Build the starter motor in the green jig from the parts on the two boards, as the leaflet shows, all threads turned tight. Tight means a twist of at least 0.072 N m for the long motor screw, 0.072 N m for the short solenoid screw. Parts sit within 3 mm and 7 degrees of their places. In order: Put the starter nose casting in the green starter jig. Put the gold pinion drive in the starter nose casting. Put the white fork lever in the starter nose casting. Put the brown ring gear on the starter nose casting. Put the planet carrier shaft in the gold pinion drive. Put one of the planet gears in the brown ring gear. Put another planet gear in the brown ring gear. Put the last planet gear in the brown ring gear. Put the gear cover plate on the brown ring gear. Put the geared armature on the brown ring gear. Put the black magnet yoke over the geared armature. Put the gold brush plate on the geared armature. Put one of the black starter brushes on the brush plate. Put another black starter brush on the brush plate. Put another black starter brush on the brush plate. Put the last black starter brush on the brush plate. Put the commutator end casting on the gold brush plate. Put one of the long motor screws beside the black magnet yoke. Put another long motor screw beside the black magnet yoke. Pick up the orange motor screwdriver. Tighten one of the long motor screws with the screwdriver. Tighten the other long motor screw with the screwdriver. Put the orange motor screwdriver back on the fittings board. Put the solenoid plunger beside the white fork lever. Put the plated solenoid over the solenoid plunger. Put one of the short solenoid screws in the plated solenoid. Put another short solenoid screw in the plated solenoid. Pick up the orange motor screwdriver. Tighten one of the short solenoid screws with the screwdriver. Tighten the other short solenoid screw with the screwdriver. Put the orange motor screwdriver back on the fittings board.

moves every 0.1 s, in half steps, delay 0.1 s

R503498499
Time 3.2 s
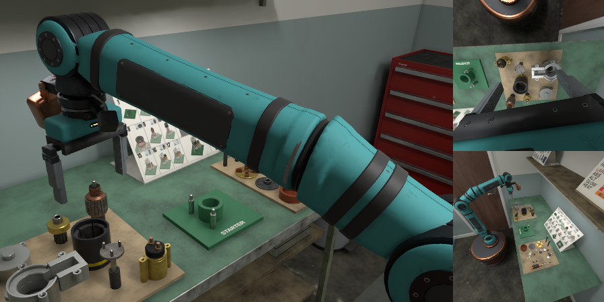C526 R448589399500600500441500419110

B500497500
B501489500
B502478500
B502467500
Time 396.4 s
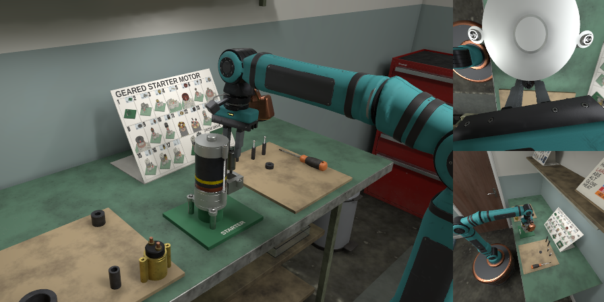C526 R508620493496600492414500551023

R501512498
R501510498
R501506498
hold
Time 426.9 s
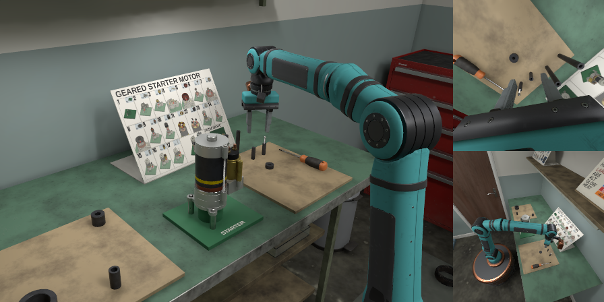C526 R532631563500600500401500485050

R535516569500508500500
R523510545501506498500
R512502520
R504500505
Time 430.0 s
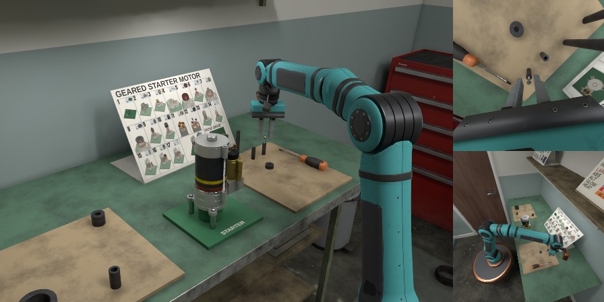C526 R540644578500600500400500492023

hold
hold
R501496498
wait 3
R501484498
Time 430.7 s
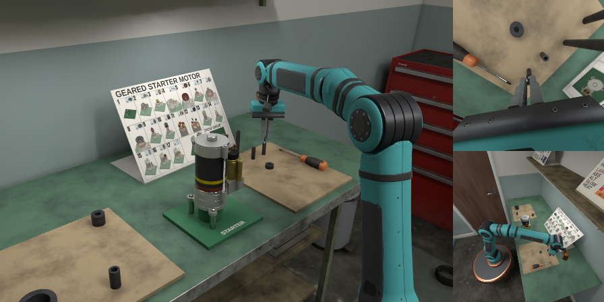C526 R540644578500600500400500492008

R501468498
R499446497
R500434496
R500436496
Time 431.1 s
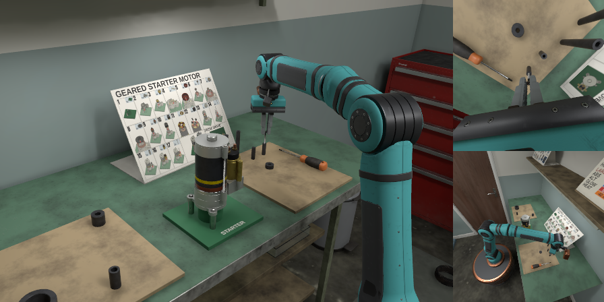C526 R540638578500600500400500492008

R500446491
R502452467500498500500
R505454437500496500500
R508456404502494501500
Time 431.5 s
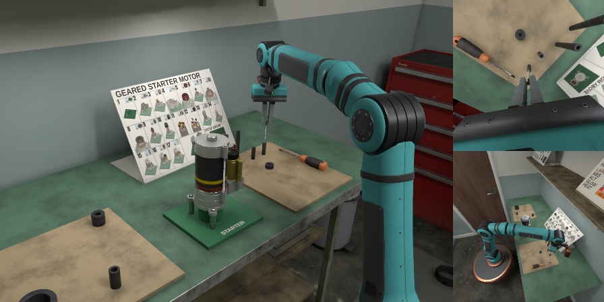C526 R540628575500600500400500491008

R508460383500494500500
R509464372
R507466371500496500500
R507468371500494500500
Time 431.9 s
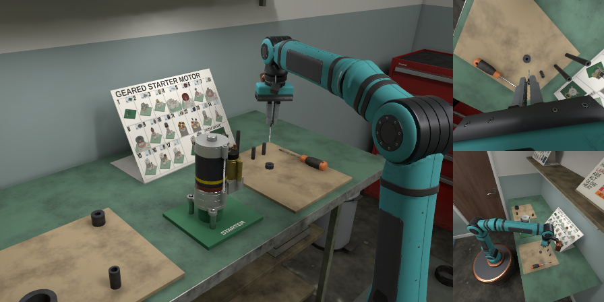C526 R541621554500600500401500488008

R504466372500494500500
R497466373498494499500
R490464373498494499500
R478460374497490501500
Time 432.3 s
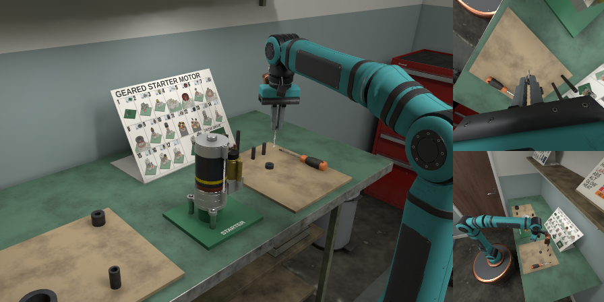C526 R542616530500600501401501484008

R469458378499486502500
R454456385499480502500
R441454392500478500500
R426452402498476499500
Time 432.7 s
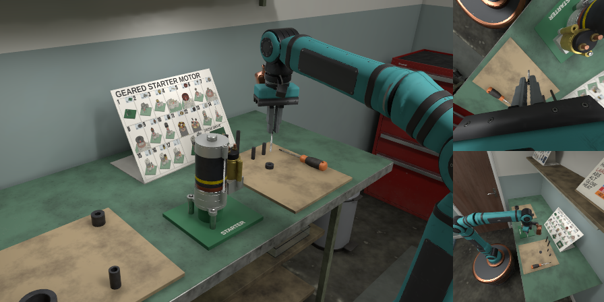C526 R535608508500600501403500474008

R420452410497476501500
R418458420499474502500
R425464429499476502500
R442478447499482502500
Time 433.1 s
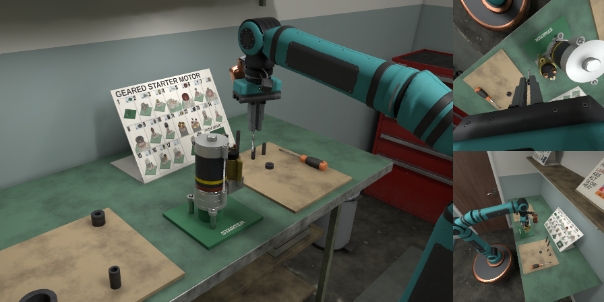C526 R521600492501600501409501459008

R464492466497490501500
R481500485
R494500494499498502500
hold
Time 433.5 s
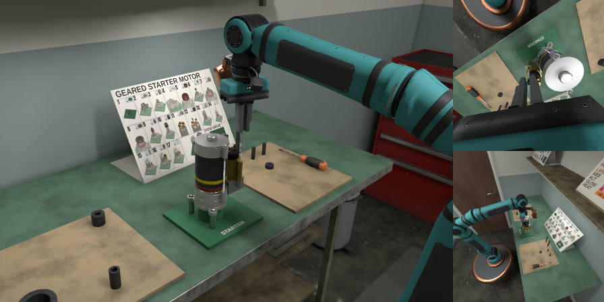C526 R514599486501600500412500453008

hold
hold
hold
hold
hold
R503498499
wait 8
R503512499
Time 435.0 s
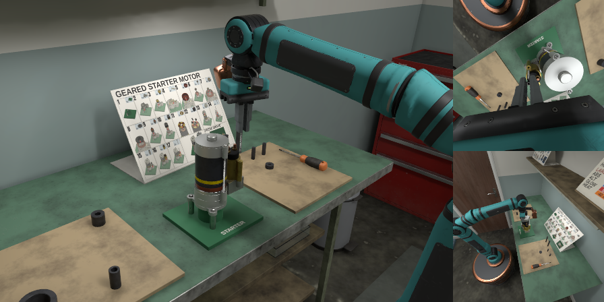C526 R514599486500600500412500453008

R503524499
R501530498
R501526498
R501520498
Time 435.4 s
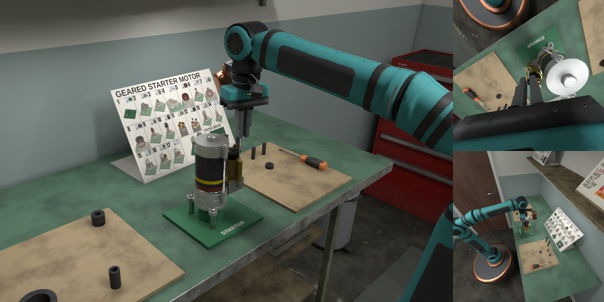C526 R514603486500600500412500453008

R503516499
R503510499
hold
hold
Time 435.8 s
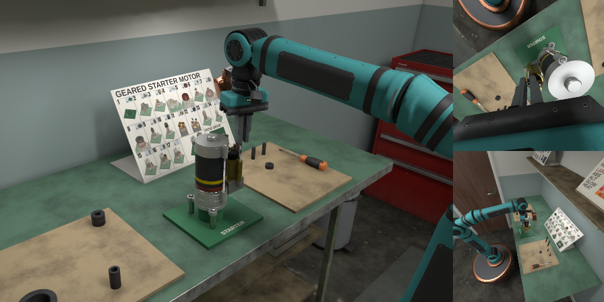C526 R514606486500600500412500453008

hold
R501508498
R501522498
R501538498
R501548498
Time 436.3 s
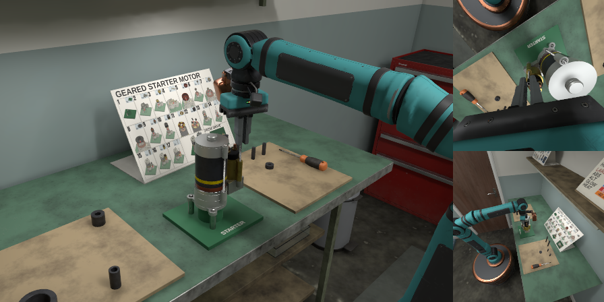C526 R514608486500600500412500453008

R501548498
R501542498
R503530499
R503518499
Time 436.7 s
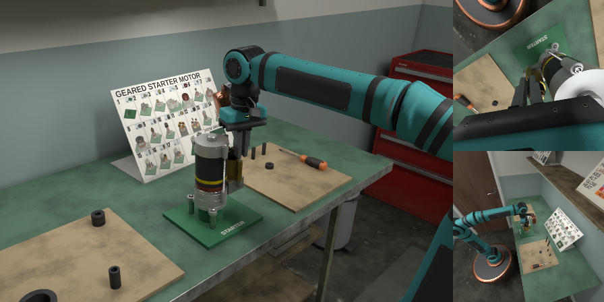C526 R514617486500600500412500453008

R503508499
hold
hold
R501500498500500500510
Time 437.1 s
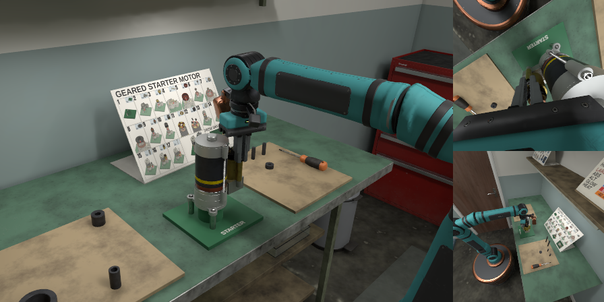C526 R514620486500600500412500453008

R501500498500500500507
hold
hold
hold
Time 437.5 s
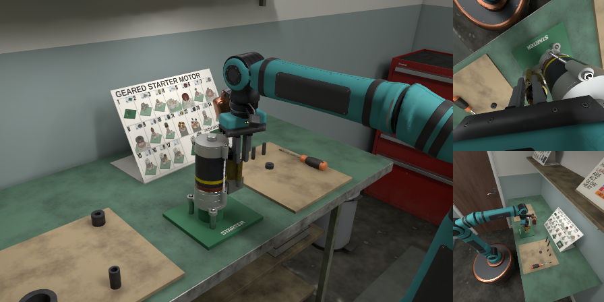C526 R514620486500600500412500453015

hold
R503486499
R502472501
R510454508
R521448516
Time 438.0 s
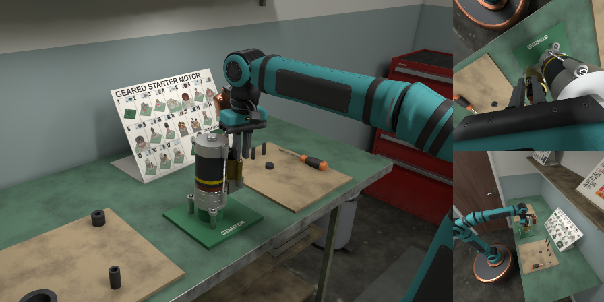C526 R514617487500600500412500453015

R543462538505498503500
R562488557509496505500
R577514572512494507500
R580532579512494507537
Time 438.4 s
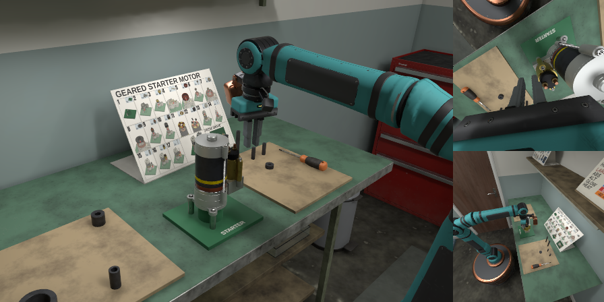C526 R523612495498600503412499452015

R583542580513494505500
R583546580513494505500
R583546580513494505500
R583546580512494507500
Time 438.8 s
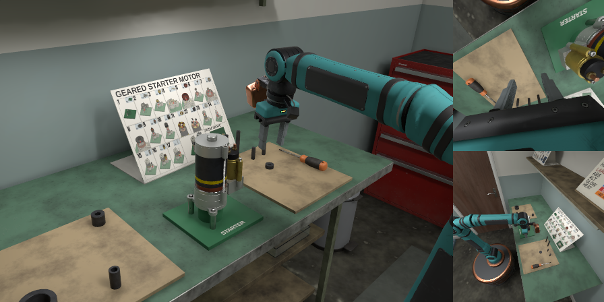C526 R538620510493599510415499448052

R583546580512492507500
R584546579512492507500
R584548579513490505500
R583546580513490505500
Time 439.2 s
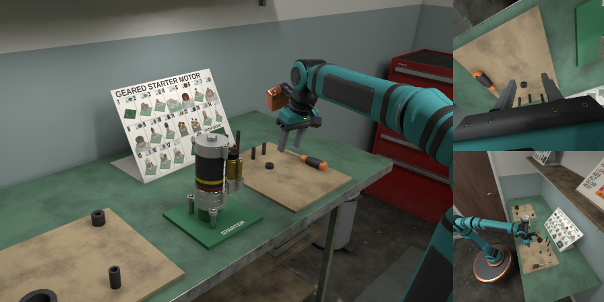C526 R553628525487598516417499444052

R582546580512488507500
R583546578512488507500
R584546579510488506500
R583546578510490506500
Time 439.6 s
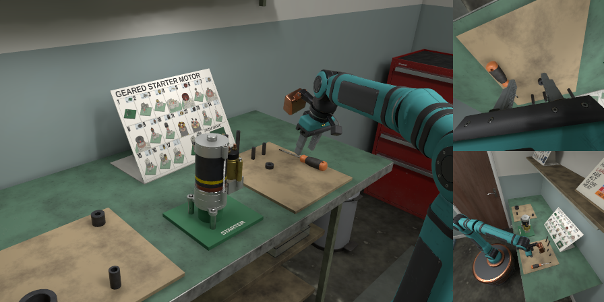C526 R568637540481596522422499438052

R576544574510490506500
R565542564510490506500
R546536544509492505500
R529526525
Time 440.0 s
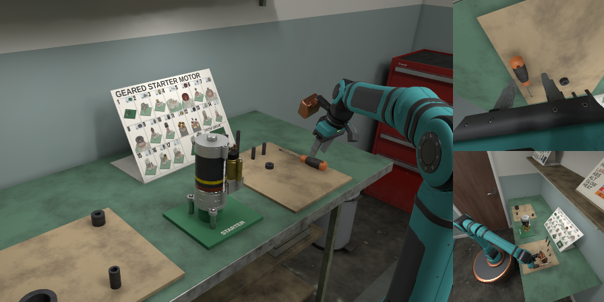C526 R581646554476593526426500432052

R513514509
hold
hold
hold
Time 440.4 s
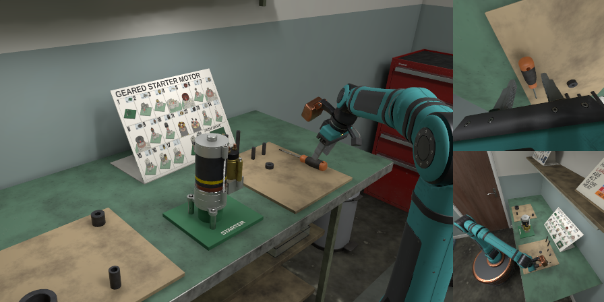C526 R584649556475593527427500432052

hold
hold
hold
R500496496
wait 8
R499502497506500506500
R499506497514500512500
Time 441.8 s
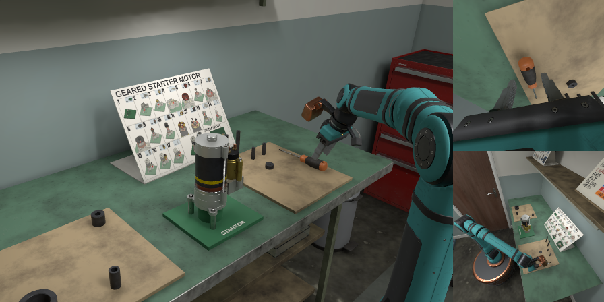C526 R584648556475593527427500432052

R499512497522500522500
R498516499530502528500
R497516501533502532500
R498516499534502530500
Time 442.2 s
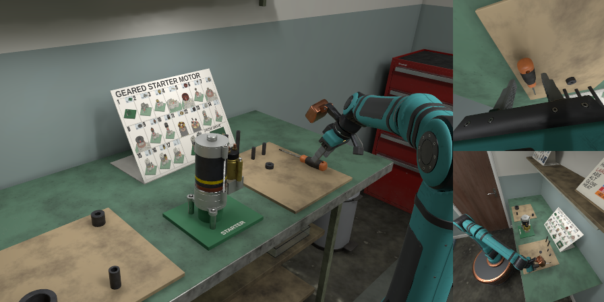C526 R583651556464585538427500432052

R499520497524502522500
R502522497516502513500
R501522498
R501520498502500501460
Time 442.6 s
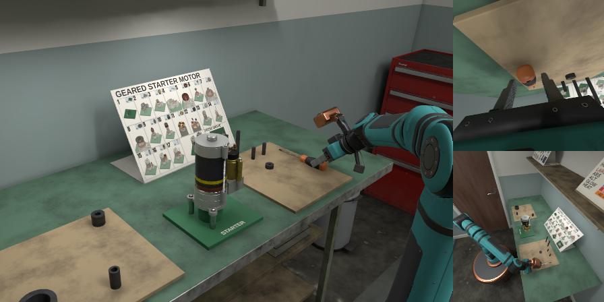C526 R583655556453571552426500433052

R499514497500500500460
R499504497500500500460
R499500497500500500490
R499500497500500500490
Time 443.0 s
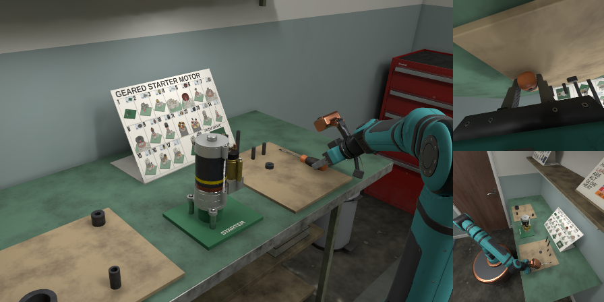C526 R583658556452570553426500433032

R499500497498500499490
hold
hold
R499500497500498500500
hold
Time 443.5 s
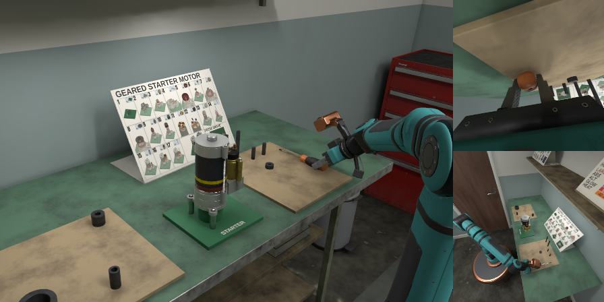C526 R583657556452570553426500433032

hold
hold
R501476498492500493500
R500452500484498487500
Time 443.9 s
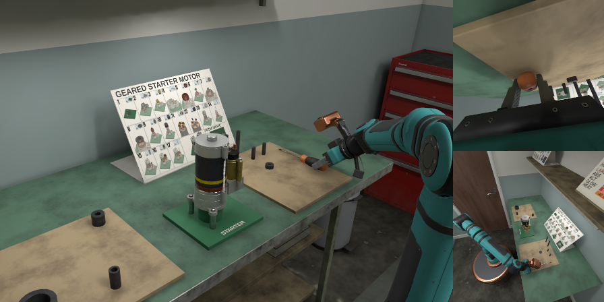C526 R583658556452570553426500433032

R501430503478498478500
R501424503472496473500
R503418504466494467500
R507414508461492463500
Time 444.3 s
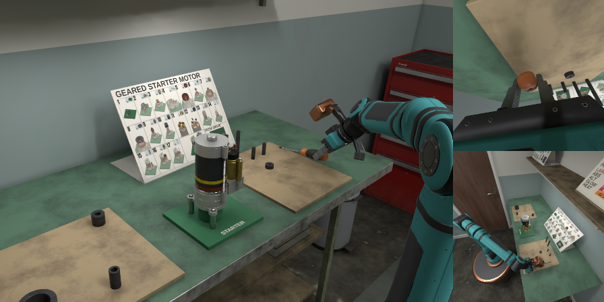C526 R583647557461582542427500432032

R509412512457490458500
R509412512454486454500
R508416514455482450500
R507420513456478448500
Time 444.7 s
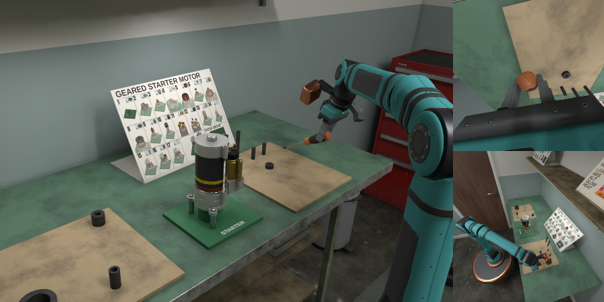C526 R584632559483597516432500427032

R502430513458476447500
R497440510459472445500
R492454502464470446500
R488466498467470448500
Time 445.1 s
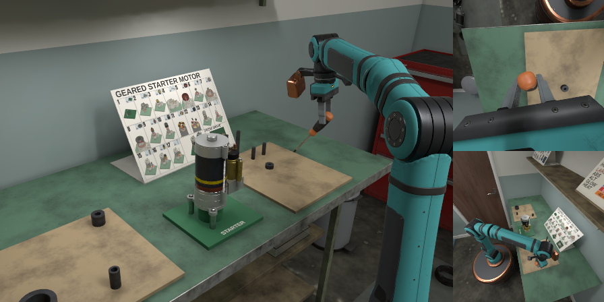C526 R585619561517598489444500417032

R486476492474470451500
R483486489479472456500
R484500487484474464500
R487510486488480473500
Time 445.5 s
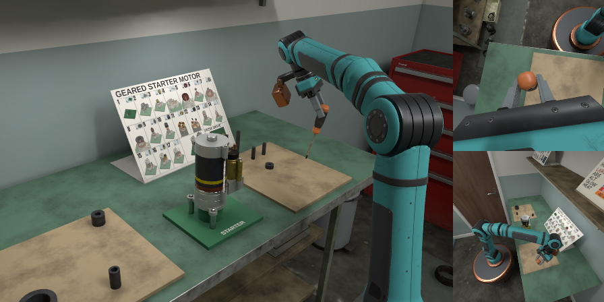C526 R583614561550584479460501408032

R492514489493488484500
R497512494
R500510496
R501508498500500500500
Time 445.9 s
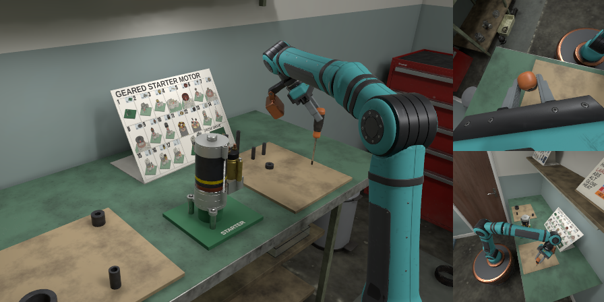C526 R581617560562576480469500405032

hold
hold
hold
hold
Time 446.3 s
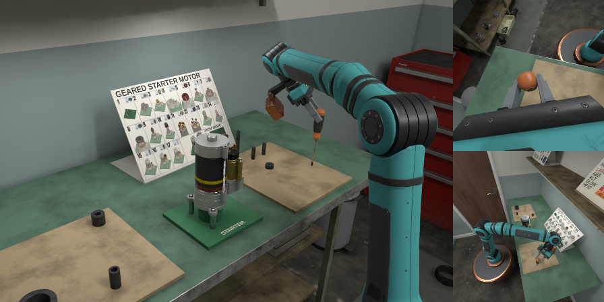C526 R581617560562576479469499405032

R500504496505500512508
R500506496508500523500
R500508496512500536500
R497510498514500544508
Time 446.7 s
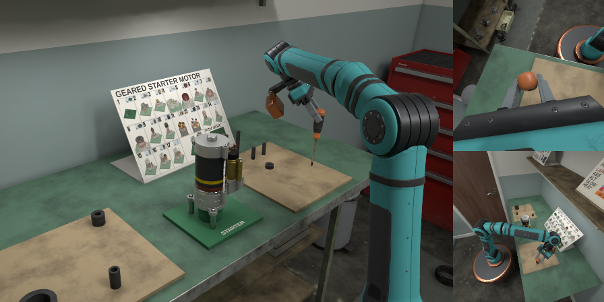C526 R581618559558579481469500405033

R496510500518500551500
R496508500518500554500
R497506498518500554500
R497504498516500550500
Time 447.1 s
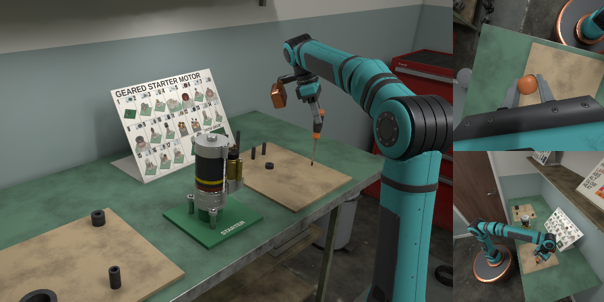C526 R580619560532594490469500405033

R497504498514500544508
R497504498512500536500
R497510498506500522508
R499520497
